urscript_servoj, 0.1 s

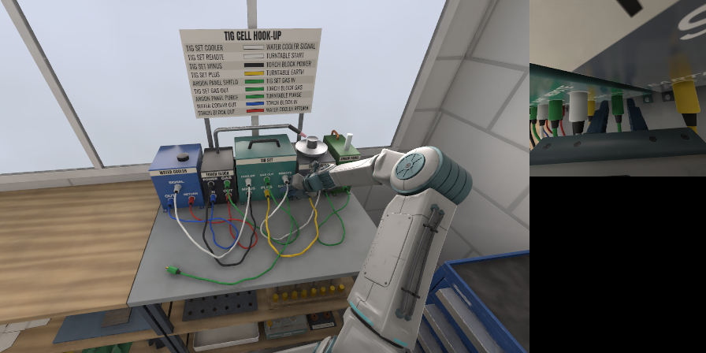R joints 51 49 43 98 31 26 -37, 676 -81 55, 53 51 -68, -4 -78 -62, 29. Torso joints 477. Base. Head -11 37. Camera 9 134 653, 79 -15 -60, -18 -98 0
servoj([0.8957, 0.8495, 0.7518, 1.7152, 0.5347, 0.4483, -0.6528])
rq_move(187)
set_torso([0.477])
set_base([0.000, 0.000, 0.0000])
set_head([-0.1848, 0.6407])

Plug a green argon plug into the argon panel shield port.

servoj([0.9552, 0.8020, 0.7829, 1.7650, 0.5520, 0.4492, -0.6632])
rq_move(191)
